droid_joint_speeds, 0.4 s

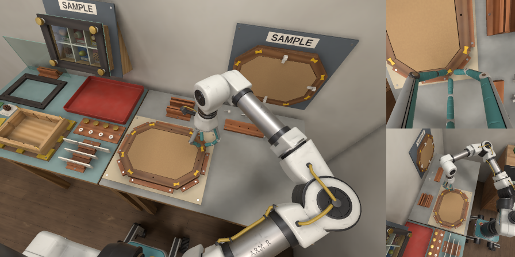R joints 131 50 -103 100 -72 93 -93, 551 -187 919, 1 3 -100, 78 -62 -1, 19, tips 0 -16 199, 14 8 199, -14 7 199. Torso joints 174. Base. Camera 186 -238 1583, 53 13 -84, 25 -97 1

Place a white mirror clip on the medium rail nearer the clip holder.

[0.01, 0.04, -0.02, -0.06, -0.02, 0.00, 0.25, 0.85, 0.000, -0.008, 0.000, 0.006, 0.002, 0.000, -0.008, 0.005, 0.000, 0.000, 0.000, 0.000, 0.000]
